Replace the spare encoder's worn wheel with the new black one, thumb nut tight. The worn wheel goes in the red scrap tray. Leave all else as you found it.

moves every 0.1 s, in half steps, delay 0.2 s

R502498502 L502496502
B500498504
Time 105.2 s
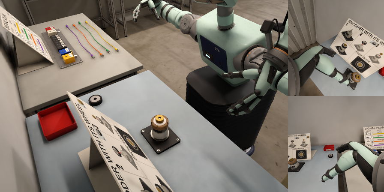C540 R500585486506562422402490484081t513490603i518589604m503590605e515603585 L549586353422555530505458591081t513510603i518411604m503411605e634604344

B500494514
B500489527
B500483540
B500478551
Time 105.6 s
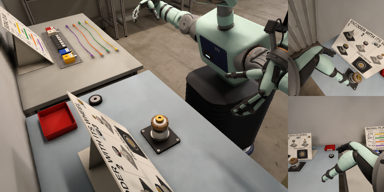C540 R500585484509563423402490481081t513490603i518589604m503590605e513603584 L552586353421555527502458591081t513510603i518411604m503411605e636604346

L500496506 B500475560
B500472567
B500470571
B501469572
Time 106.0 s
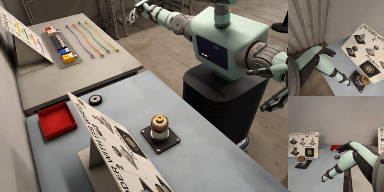C540 R496585475522562425407490465081t513490603i518589604m503590605e494603577 L570586355418555514487458590081t513510603i518411604m503411605e652604360

B501470571
B500472567
B500474561
B500478552
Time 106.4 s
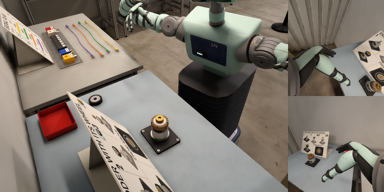C540 R494585463538562432417490445081t513490603i518589604m503590605e470603562 L592586362417555496467458585081t513510603i518411604m503411605e671604384

B500483540
B500489527
B500494514
hold
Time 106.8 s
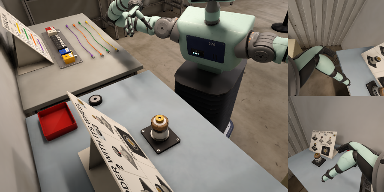C540 R494585455547562438426490434081t513490603i518589604m503590605e455603547 L606586369418555483455458579081t513510603i518411604m503411605e682604405

hold
hold
hold
hold
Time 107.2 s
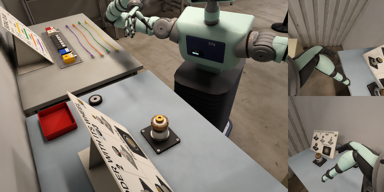C540 R494585453548562438427490433081t513490603i518589604m503590605e452603545 L608586369419555482454458578081t513510603i518411604m503411605e683604408

hold
L498498502500502502500
L492498504502504506500
L482498507506506510500
L472498509511508516500
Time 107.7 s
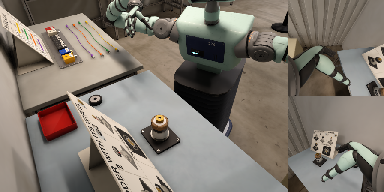C540 R494585453548562438427490433081t513490603i518589604m503590605e452603545 L607586370418554483456457579081t513510603i518411604m503411605e683604408

L462498512515512521500
L455496518519516529500e494508492
L447492522526518535500
L441484529534518543500
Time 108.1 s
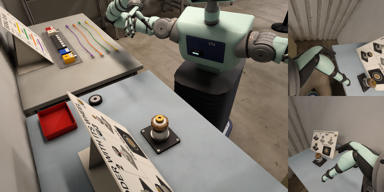C540 R494585453548562438427490433081t513490603i518589604m503590605e452603545 L599586372410544495468444577081t513510603i518411604m503410605e682606406

L435474535544520548500
L434464539554522554500e485516481
L438452543565520557500e481516479
L444438541579520559500e477518475
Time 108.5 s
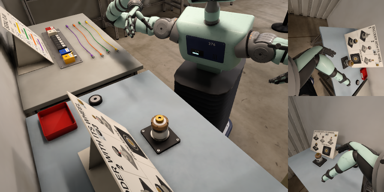C540 R494585453548563438427490433081t513490603i518589604m503590605e452603545 L585581379402510516501419558081t513510603i518411604m503410605e679608402

L449424532591522560500e475518473
L457416518603522558500e471514471
L464414498616520553500e471514471
L471416473628520548500e465512470
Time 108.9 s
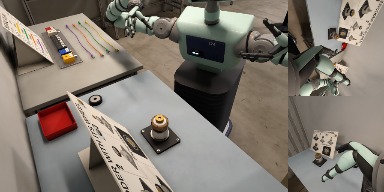C540 R494585453548563438427490433081t513490603i518589604m503590605e453602545 L572565387412456519545411498081t513510603i518411604m503410605e675610397

L472428453638522542500e463508470
L469446435646526532500e459506468
L463470430651532523500e455504468
L453490436655540517500
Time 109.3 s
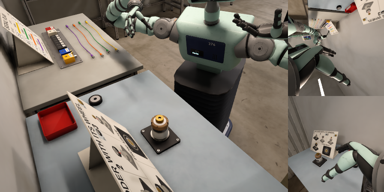C540 R494585453548563438427490433081t513490603i518589604m503590605e452603545 L565547377431434470560473424081t513510603i518411604m503410605e668611391

L446508446657544511500
L438524459656544507500
L435536471650540501500
L435546485642534496500
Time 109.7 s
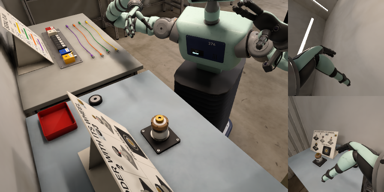C540 R494585453548563438427490433081t513490603i518589604m503590605e452603545 L554549362421487441534572439081t513510603i518411604m503410605e658610385

L436556501636528490500
L441564515623520485500
L449574526609512475500
L461582532590504462500
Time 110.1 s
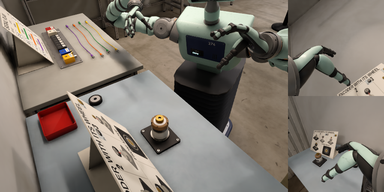C540 R494585453548563438427490433081t513490603i518589604m503590605e452603545 L538562361410539478532591528081t513510603i518411604m503410605e649605380

L475588533570498453500
L489586532552496450500
L503576532538496450500
L513564529526498453500
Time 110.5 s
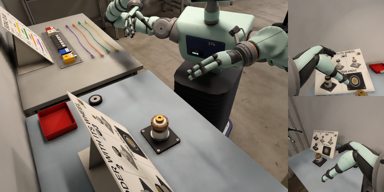C540 R494585454548562438427490433081t513490603i518589604m503590605e452603545 L531582368426566513552544573081t513510603i518411604m503410605e642600378

L517552527518498459500e482486497
L517540523515498467500e482490497
L515528517511500473500e486494497
L513516511505502482500
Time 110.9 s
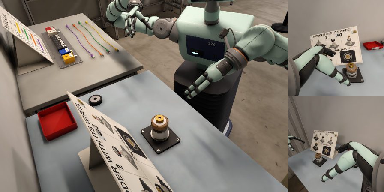C540 R494585454548562438427490433081t513490603i518589604m503590605e452603545 L534597375450583526559511580081t513510603i518411604m503410605e638595378

L508506508504500490500
hold
hold
hold
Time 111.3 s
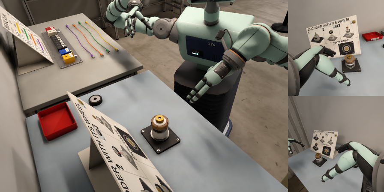C540 R494585453548562438427490433081t513490603i518589604m503590605e452603545 L536601377460587530560500580081t513510603i518411604m503410605e637593377

hold
hold
L502496502
L504494502
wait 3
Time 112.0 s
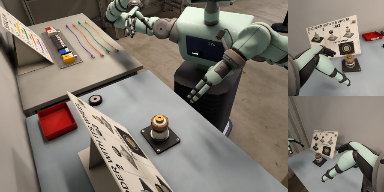C540 R494585454548562438427490433081t513490603i518589604m503590605e452603545 L536601377460587530560500580081t513510603i518411604m503410605e637593377

Le494512496
Le479536489
L502498502e471552485
Le465554488
Le464552490
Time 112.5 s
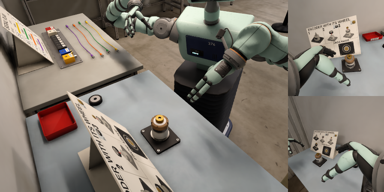C540 R494585454548562438427490433081t513490603i518589604m503590605e452603545 L537601377460587530560500580081t513510603i518411604m503410605e635596377

hold
hold
Le492506500
hold
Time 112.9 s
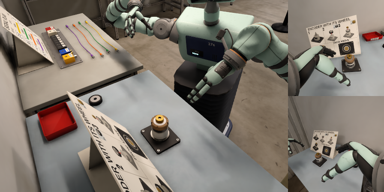C540 R494585453548562438427490433081t513490603i518589604m503590605e452603545 L536601377460586530560500580081t513510603i518411604m503410605e629606374

hold
hold
Li499500500m500506500
Li498500500m500528495
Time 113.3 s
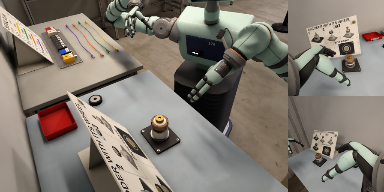C540 R494585454548562438427490433081t513490603i518589604m503590605e452603545 L537601377460587530560500580081t513510603i518411604m503410605e629606375

Li496500500m501547477
Li496500500m501543464
Lm503524467
hold
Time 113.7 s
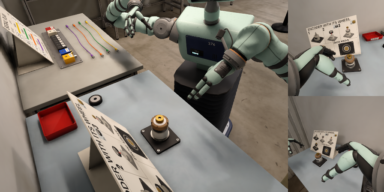C540 R494585454548562438427490433081t513490603i518589604m503590605e452603545 L536601377460587530560500580072t513510603i516411604m502440599e629606374

Lm500502493
Lm500501495
L500498502t500498501i500503501m500500496
L488506499500496500500t500492501i500509501
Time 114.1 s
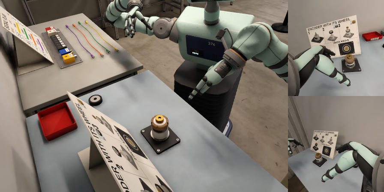C540 R494585454548562438427490433081t513490603i518589604m503590605e452603545 L536601377460587530560500580060t513511603i513412604m505463566e629606374

L474516495500490500500t500488501i500512501
L456528492498482500500t500488501i500510500
L442540491498478500500
L437548489500476502500t500495499i500505499
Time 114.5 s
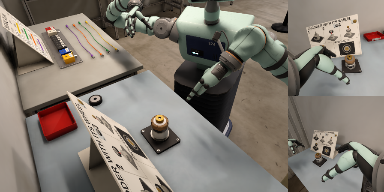C540 R494585454548562438427490433081t513490603i518589604m503590605e452603545 L533603376459587529557499582050t513505604i513421607m505463562e626607374

L442550491500474502500t500497498i500503499
L456544494498478502500t500500499i499500500
L472534495498484502500t501487499i501516498m500500499
L486518499t500499500i500501500m501500500
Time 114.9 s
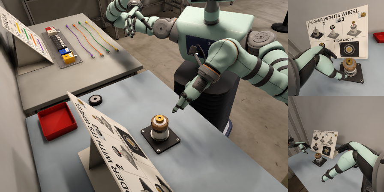C540 R494585453548562438427490433081t513490603i518589604m503590605e452603545 L520614373455587521542499591036t513495605i513429605m505463562e615611374

L496506500500496500500t500491499i501508499
Lt499502500i499493500m500500501
hold
hold
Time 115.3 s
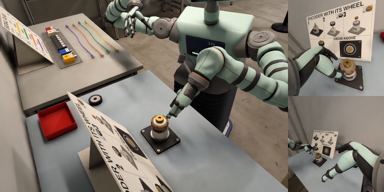C540 R494585454548562438427490433081t513490603i518589604m503590605e452603545 L515619373453587517535500594027t513489604i513435605m506463562e611613374

Lt500502500
L502498500502504504500t500496500i500504500m500500499
L498504500509512512500t501485498i502514499m500500498
L494508500513520517500t500495500i500504500m500500499
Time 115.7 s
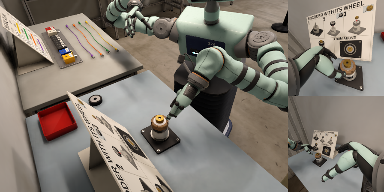C540 R494585454548562438427490433081t513490603i518589604m503590605e452603545 L515619373453587517534500594031t513490604i512431605m505463563e611613374

L494508498515522521500t500502500i500498500m500500501e510556506
L494508498517522521500i499494501m500500501
L492510500517522521500
L492508500515522521500
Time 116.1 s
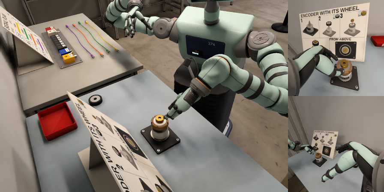C540 R494585454548562438427490433081t513490603i518589604m503590605e452603545 L513621373447579531546497589021t513483604i513437605m505463562e614621375

L492510498517522521500
L490510498517522523500
L492510498517522523500
L492510500517522521500
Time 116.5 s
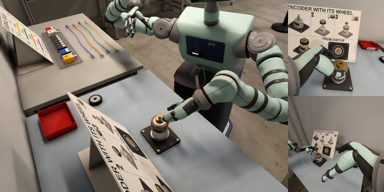C540 R494585454548562438427490433081t513490603i518589604m503590605e452603545 L511623373443565550562494578026t513487604i513434605m505463562e615631377

L490510500515522521500
L490510500515520521500
L492508500515518519500
L494506502511514514500
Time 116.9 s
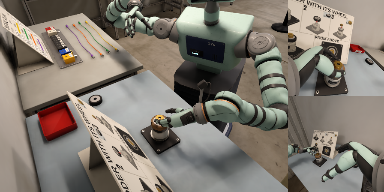C540 R494585454548562438427490433081t513490603i518589604m503590605e452603545 L508625373443548567575497566026t513487604i513434606m505463562e612640381

L496504502506510508500
L500500502504506506500
hold
hold
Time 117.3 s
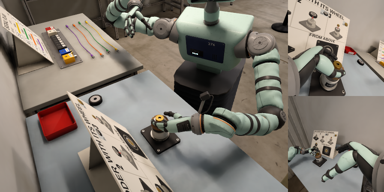C540 R494585454548562438427490433081t513490603i518589604m503590605e452603545 L507627373447536577582500557026t513487604i513434606m505463562e608645383

L502496500
hold
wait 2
L500500504t500495500i500505500
L498502506
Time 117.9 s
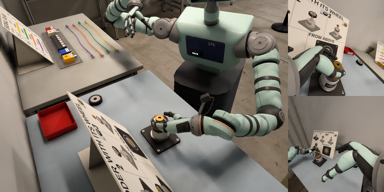C540 R494585454548562438427490433081t513490603i518589604m503590605e452603545 L506627373447534578583500556026t513487604i513434606m505463562e608645384

L498502508t500495500i500506500
L498502506t500496500i500506500
L498500504t500497500i500506500
L500500504t500497500i500506500
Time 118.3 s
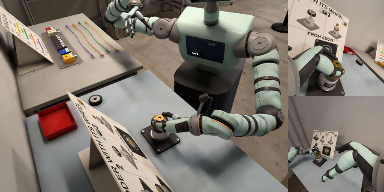C540 R494585454548562438427490433081t513490603i518589604m503590605e452603545 L506628374447534578583500556019t513483604i513439606m505463562e608646384

Lt499497500i500506500
L500498506t499496500i500506500
Lt500496500i500501499
L500498504500498500500t500496500
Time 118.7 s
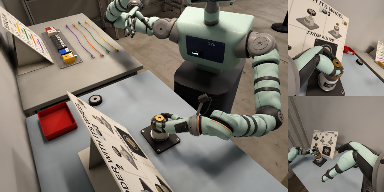C540 R494585453548562438427490433081t513490603i518589604m503590605e452603545 L505628374447534578583500556012t513479604i513445606m505464562e607646384

L500496506500494500500t500499500i500504499
L502496504500490500500t502480493i504524491m500500499
L502498504500480500500t505463480i509539477m500500498
L502498506500468500500t508453467i512545462m500500497
